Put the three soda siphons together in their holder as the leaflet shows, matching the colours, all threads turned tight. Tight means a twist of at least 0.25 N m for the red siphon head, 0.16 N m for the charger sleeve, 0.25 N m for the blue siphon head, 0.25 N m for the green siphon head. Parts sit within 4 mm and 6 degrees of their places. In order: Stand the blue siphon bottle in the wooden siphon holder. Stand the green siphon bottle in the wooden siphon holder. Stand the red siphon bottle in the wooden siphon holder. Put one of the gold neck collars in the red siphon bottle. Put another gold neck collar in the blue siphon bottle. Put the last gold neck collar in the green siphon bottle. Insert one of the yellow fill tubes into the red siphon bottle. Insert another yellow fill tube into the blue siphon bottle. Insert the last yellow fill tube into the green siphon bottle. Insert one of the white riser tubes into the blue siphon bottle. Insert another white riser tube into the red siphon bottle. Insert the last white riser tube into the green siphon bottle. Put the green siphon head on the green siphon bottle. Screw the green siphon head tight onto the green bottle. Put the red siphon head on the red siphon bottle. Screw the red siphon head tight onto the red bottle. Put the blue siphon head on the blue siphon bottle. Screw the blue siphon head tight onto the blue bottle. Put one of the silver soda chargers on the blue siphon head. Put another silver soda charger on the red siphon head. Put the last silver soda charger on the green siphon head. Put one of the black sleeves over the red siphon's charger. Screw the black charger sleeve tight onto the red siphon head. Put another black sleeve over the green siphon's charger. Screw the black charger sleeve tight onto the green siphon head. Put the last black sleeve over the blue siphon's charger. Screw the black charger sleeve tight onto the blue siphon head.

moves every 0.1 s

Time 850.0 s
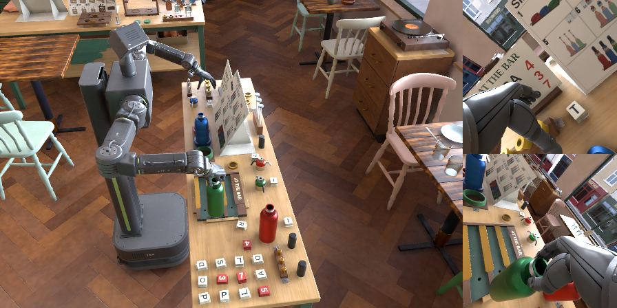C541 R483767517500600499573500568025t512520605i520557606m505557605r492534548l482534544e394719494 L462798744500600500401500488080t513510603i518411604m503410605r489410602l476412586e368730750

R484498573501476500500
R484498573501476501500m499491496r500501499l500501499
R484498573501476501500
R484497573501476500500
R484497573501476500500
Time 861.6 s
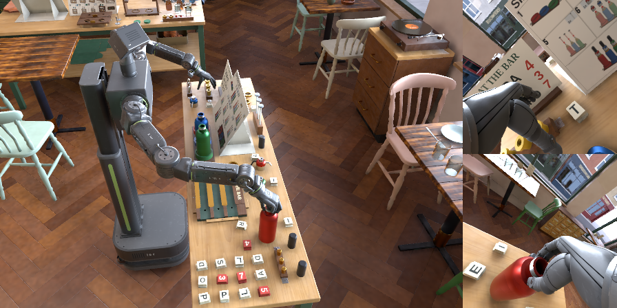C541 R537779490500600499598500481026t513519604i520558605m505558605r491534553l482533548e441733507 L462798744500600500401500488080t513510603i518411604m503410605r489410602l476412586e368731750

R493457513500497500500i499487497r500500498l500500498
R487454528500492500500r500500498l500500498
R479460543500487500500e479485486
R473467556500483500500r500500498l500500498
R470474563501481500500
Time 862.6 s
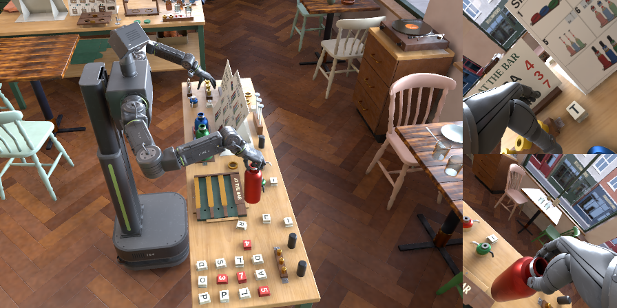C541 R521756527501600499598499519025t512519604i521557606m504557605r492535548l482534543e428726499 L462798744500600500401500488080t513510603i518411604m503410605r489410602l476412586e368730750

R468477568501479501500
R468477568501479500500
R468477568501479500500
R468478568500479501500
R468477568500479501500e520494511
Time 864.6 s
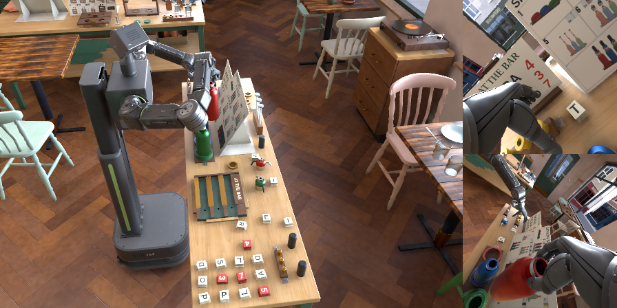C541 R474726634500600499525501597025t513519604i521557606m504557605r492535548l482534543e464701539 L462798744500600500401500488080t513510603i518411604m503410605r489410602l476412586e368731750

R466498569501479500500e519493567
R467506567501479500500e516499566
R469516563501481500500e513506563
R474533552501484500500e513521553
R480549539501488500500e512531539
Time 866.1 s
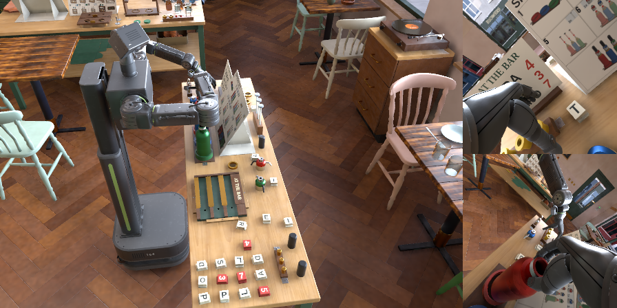C541 R459771668500600500488500599025t513519604i521557606m504557605r492535548l482534543e475724572 L462798744500600500401500488080t513510603i518411604m503410605r489410602l476412586e368731750

hold
R499499499
hold
hold
R498499498500500501500
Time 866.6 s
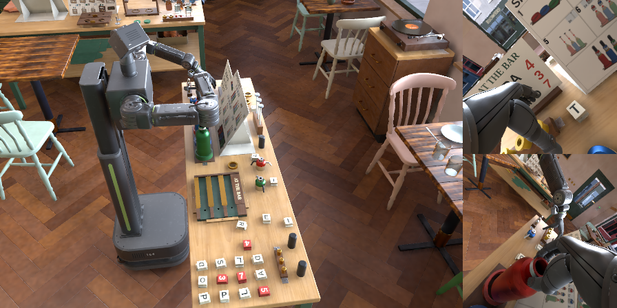C541 R459771668500600500488500599025t513519604i521557606m504557605r492535548l482534543e475724572 L462798744500600500401500488080t513510603i518411604m503410605r489410602l476412586e368731750

R498499498501500502500t501522493i497487496m501490496r500501499l500501499
R498499498501500503500
R498499498
hold
hold
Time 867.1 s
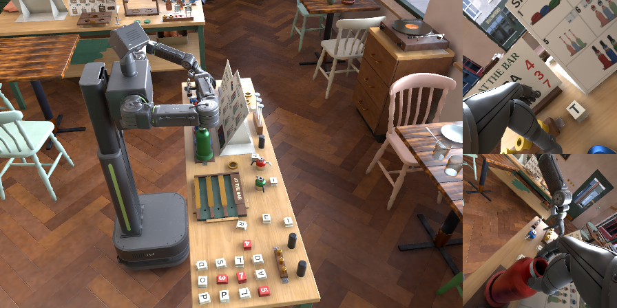C541 R458772668497600500488499599026t512519604i520557605m506557605r492535547l481535542e475725571 L462798744500600500401500488080t513510603i518411604m503410605r489410602l476412586e368731750

R499500499
R499502499
R499505498
R499509498
R499514498e500505500
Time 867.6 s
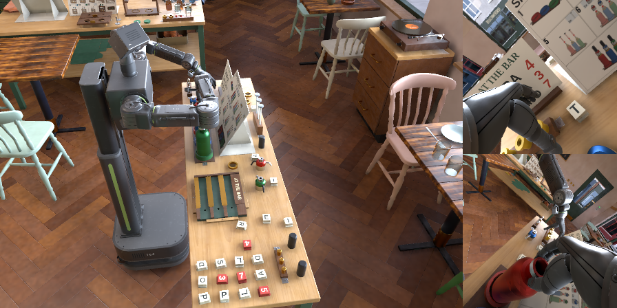C541 R458774668497600500488499599026t512519604i520557605m506557605r492535547l481535542e475726571 L462798744500600500401500488080t513510603i518411604m503410605r489410602l476412586e368731750

R499516499
R499515499
R499511499
hold
Rt503522493r500501500
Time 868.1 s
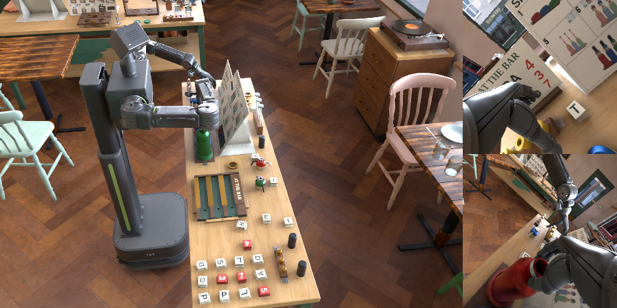C541 R458779668497600500488499599026t512519604i520557605m506557605r492535547l481535542e475729572 L462798744500600500401500488080t513510603i518411604m503410605r489410602l476412586e368731750

hold
R499499499
hold
hold
R499500499t501512497i499494498m500495498 L499493499
Rt499500500i500499500m500499500 L499488499
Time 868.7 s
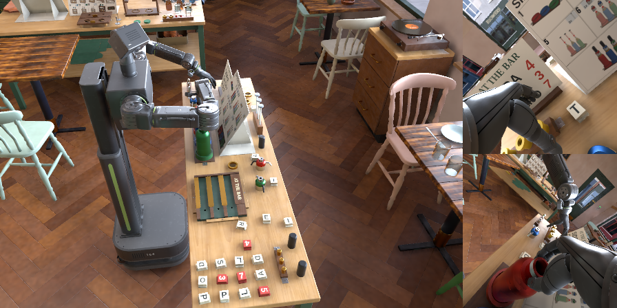C541 R458780668497600500488499599026t512519604i520558605m506558605r492536547l481535542e475729572 L462798744500600500401500488080t513510603i518411604m503410605r489410602l476412586e368731750

Rt500499500i500501500m500501500 L499485499
Rt500499500i500502500m500502500 L499485499
Rt500499500i500502500m500502500 L500489499
Rt500498500i500503500m500503500
Rt500493500i499508500m500508500r500499503l500499503
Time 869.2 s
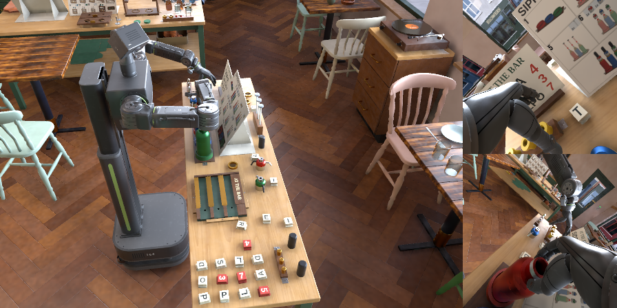C541 R458780668497600500488499599033t512516605i520561606m506561605r492536547l481535543e475729572 L462793744500600500401500488080t513510603i518411604m503410605r489410602l476412586e367731749

Rt501491500i499510500m500510500
Rt501493500i500508500r500498506l501498505
Rr500500503l501499502
Rt500499500r500500503l501498503
R499497498r500500502
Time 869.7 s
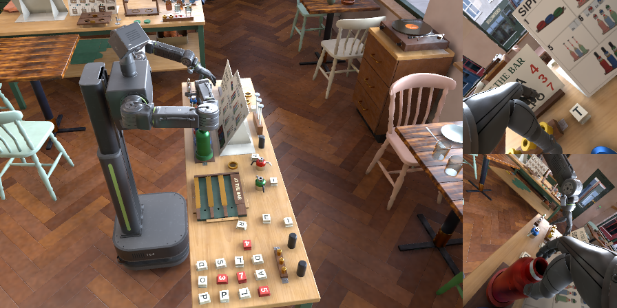C541 R458780668497600500488499599050t513508605i520571606m506570605r492535553l482532548e475729572 L462793744500600500401500488080t513510603i518411604m503410605r489410602l476412586e367731749

R499488498l500500501
R499476499r500500502l500500501
R499463499r500500501
R498455499l500500501
R498456499r500499501
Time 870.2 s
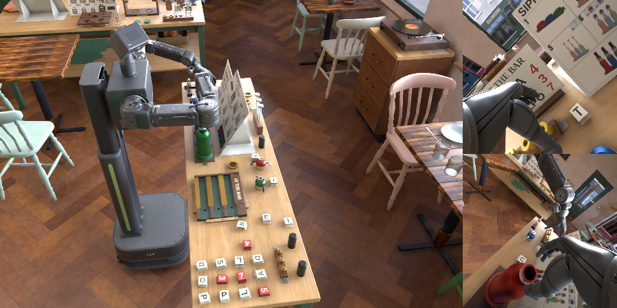C541 R458768668497600501488499599050t513508605i520571606m506570605r492534555l482532550e475724571 L462793744500600500401500488080t513510603i518411604m503410605r489410602l476412586e367731749

R498463499
R499476499e499484502
Re499490501
R499494498
hold
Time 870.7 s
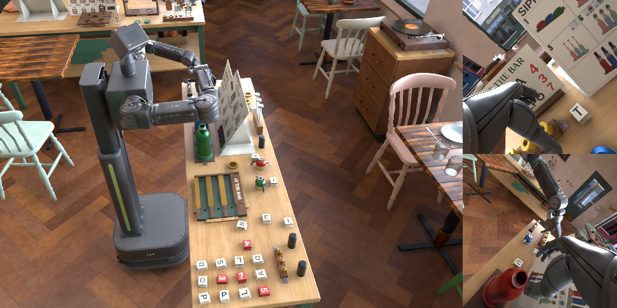C541 R458761668497600500488499599050t513508605i520571606m506570605r492534556l482532550e475719571 L462793744500600500401500488080t513510603i518411604m503410605r489410602l476412586e367731749

hold
hold
R499500499
hold
L499499498
hold
R499500499
L500499498
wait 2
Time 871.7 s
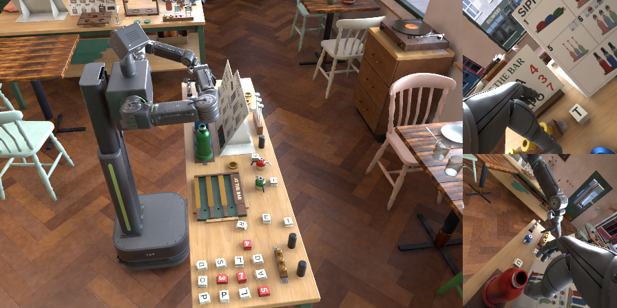C541 R458761668497600500488499599050t513508605i520571606m506570605r492534556l482532550e475719571 L462793744500600500401500488080t513510603i518411604m503410605r489410602l476412586e367731749

hold
hold
B500503501
B499508502
B497513502
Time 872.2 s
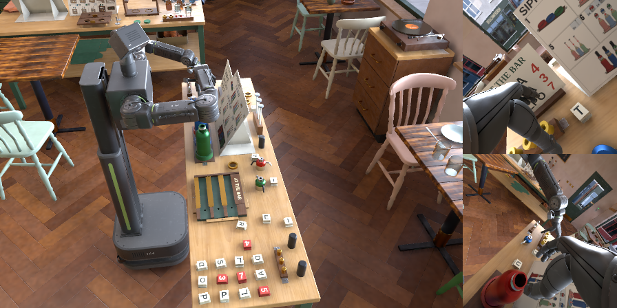C541 R458761670497600501488499599050t513508605i520571606m506570605r492534556l482532550e475719573 L462793746500600500401500488080t513510603i518411604m503410605r489410602l476412586e366731751

B496518503
B496524505
B495529506
R500500500 B493533507
L499499500 B492538508
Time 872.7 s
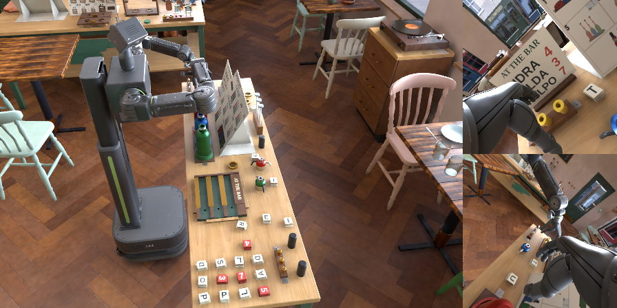C541 R452761687497600500486499599050t513508605i520571606m506570605r492534556l482532550e471719588 L454793762500600500401500486080t513510603i518411604m503410605r489410602l476412586e359731764

B492542509
B491546510
B490550510
B490553511
B490556512
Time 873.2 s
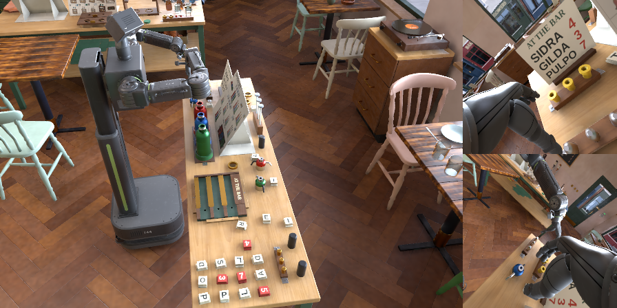C541 R440761716497600500482499598050t513508605i520571606m506570605r492534556l482532550e464719617 L439793791500600500402500482080t513510603i518411604m503410605r489410602l476412586e345731788

B489558512
B488560512
B488561513
B488563513
B487563513
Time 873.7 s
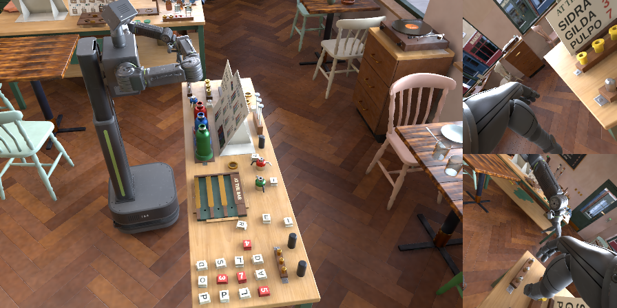C541 R425761751497600500477499597050t513508605i520571606m506570605r492534556l482532550e453719653 L420793826500600500403500477080t513510603i518411604m503410605r489410602l476412586e326731818

B487563513
B488563514
B488563513
B488561513
B488559512
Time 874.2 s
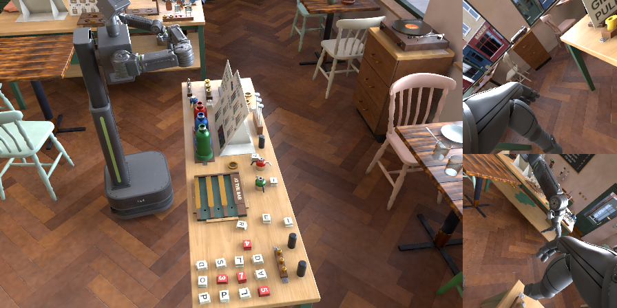C541 R407761786497600500472499596050t513508605i520571606m506570605r492534556l482532550e440719690 L398793861500600500404500472080t513510603i518411604m503410605r489410602l476412586e305731849

B489556512
B490554511
B490551511
B491548510
B492544509
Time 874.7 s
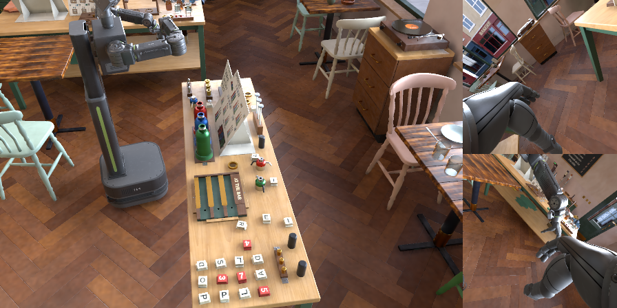C541 R391761815497600500468499595050t513508605i520571606m506570605r492534556l482532550e428719720 L379793889500600500405500469080t513510603i518411604m503410605r489410602l476412586e286731873

B492540508
B493535507
B494530507
B495525506
B496521504
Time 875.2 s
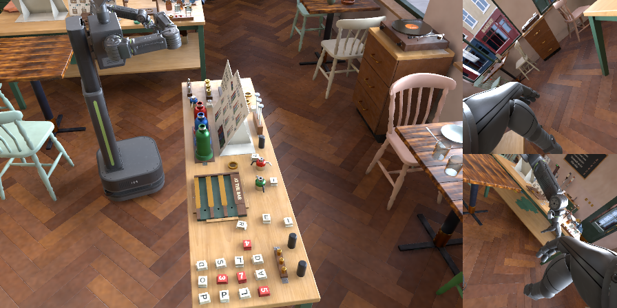C541 R380761831497600500466499594050t513508605i520571606m506570605r492534556l482532550e419719739 L367793906500600500406500466080t513510603i518411604m503410605r489410602l476412586e274731889

B498516503
B499510502
hold
hold
hold
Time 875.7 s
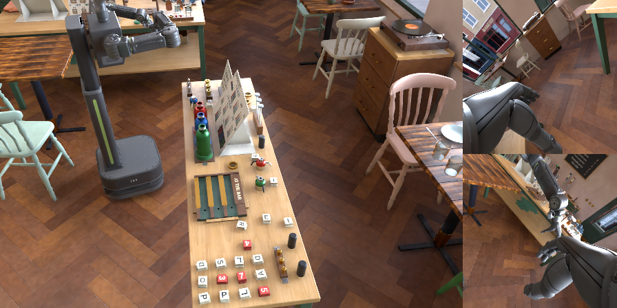C541 R379761834497600500466499594050t513508605i520571606m506570605r492534556l482532550e417719744 L365793909500600500406500466080t513510603i518411604m503410605r489410602l476412586e271731893

hold
hold
hold
hold
hold
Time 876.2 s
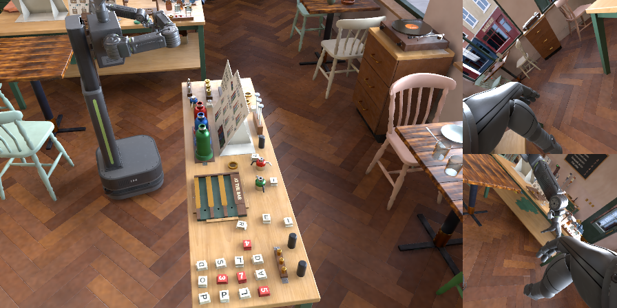C541 R378761835497600500466499594050t513508605i520571606m506570605r492534556l482532550e417719744 L365793909500600500406500466080t513510603i518411604m503410605r489410602l476412586e271731892

hold
B500502498
B501505493
B502509487
B503513480
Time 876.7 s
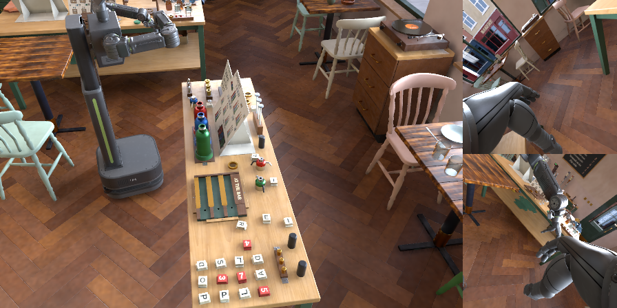C541 R380761835497600500468499595050t513508605i520571606m506570605r492534556l482532550e416719744 L368793910500600500405500468080t513510603i518411604m503410605r489410602l476412586e273731895

B503517474
B504521469
L499499499 B505524463
B506528457
B507532452
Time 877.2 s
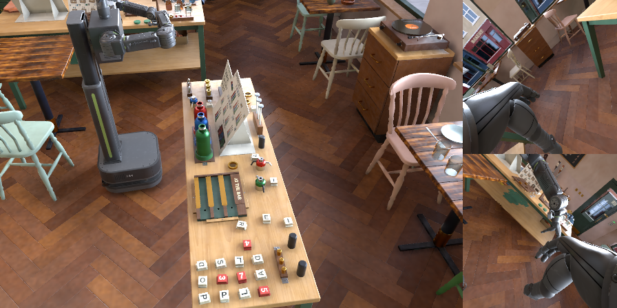C541 R387761838497600500482499598050t513508605i520571606m506570605r492534556l482532550e410719743 L386793913500600500402500482080t513510603i518411604m503410605r489410602l476412586e288731911

B508535448
B509538443
B509541438
B510543434
B511545430
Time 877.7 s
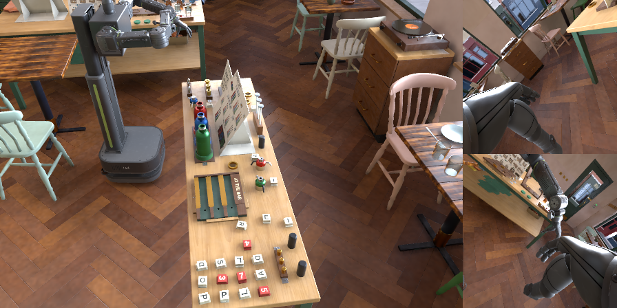C541 R399761840497600501505499600050t513508605i520571606m506570605r492534556l482532550e401719742 L415793914500600500400500505080t513510603i518411604m503410605r489410602l476412586e318731933

B512548427
B512550424
B513552422
B513553419
B513554417
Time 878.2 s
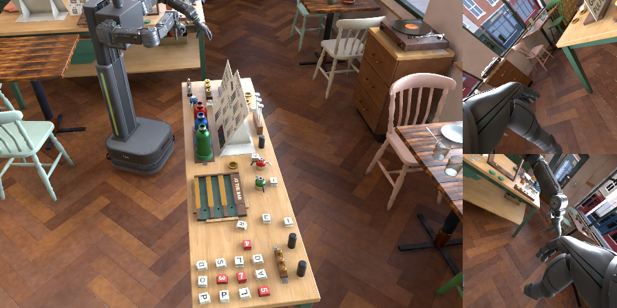C541 R415761839498600502534499594050t513508605i520571606m506570605r492534556l482532550e388719745 L452793905500600500406500534080t513510603i518411604m503410605r489410602l476412586e364731952

B514555416
B514556416
B514556415
B515556415
B515555415
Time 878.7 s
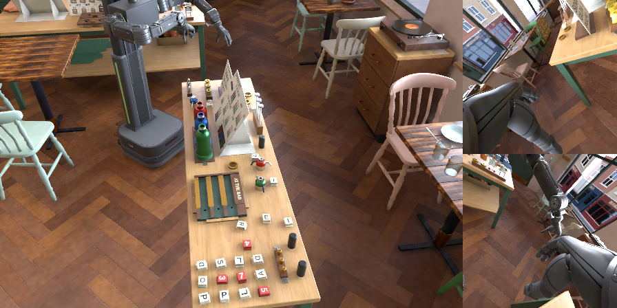C541 R431761833498600502562499578050t513508605i520571606m506570605r492534556l482532550e375719752 L487793883500600500422500562080t513510603i518411604m503410605r489410602l476412586e419731955

B514554416
B513554418
B513553420
B513552422
B512550424
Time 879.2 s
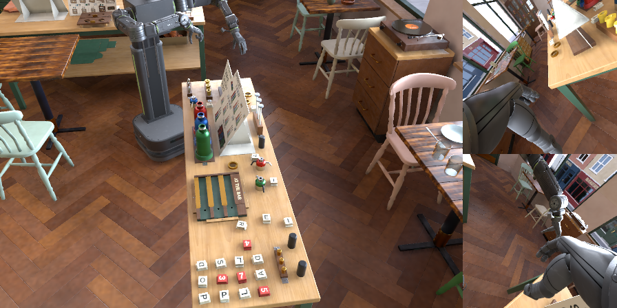C541 R444761822499600503583499556050t513508605i520571606m506570605r492534556l482532550e366719762 L513793853500600500444500583080t513510603i518411604m503410605r489410602l476412586e469731943

B511548427
B511545430
B511543434
B510540439
B508538443
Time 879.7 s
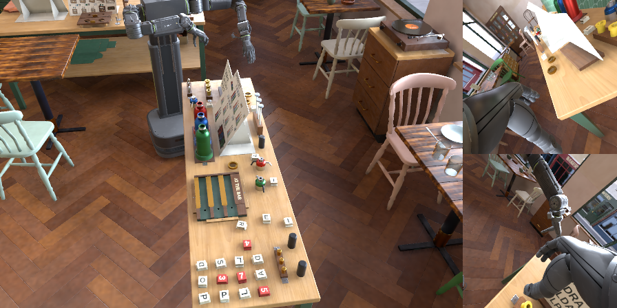C541 R451761810500600503594499534050t513508605i520571606m506570605r492534556l482532550e360719772 L526793823500600500467500594080t513510603i518411604m503410605r489410602l476412586e507731920

B507535448
B507531453
B506527458
B505524463
B504521469
